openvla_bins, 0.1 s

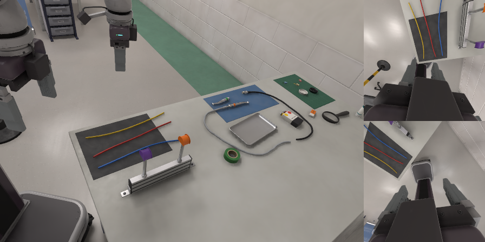R -290 -28 448, -15 73 67, -13 66 -74, 94. L -186 -176 692, -16 72 68, 19 69 -69, 41. Camera 1535, 15 -72 -67

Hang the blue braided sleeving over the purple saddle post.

128 128 128 128 128 128 255 137 144 133 130 118 119 111
